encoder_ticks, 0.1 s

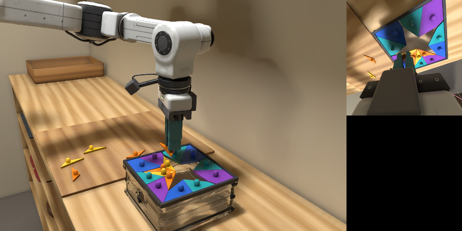R joints -19 80 92 94 -80 -88 -59, 746 -241 134, 0 0 -100, -27 -96 0, 11. Torso joints 441. Base. Camera 422 -757 440, 49 79 -37, 85 -52 2
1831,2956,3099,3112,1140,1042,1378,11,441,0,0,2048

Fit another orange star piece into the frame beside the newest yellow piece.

1854,2946,3100,3083,1151,1053,1389,0,441,0,0,2048
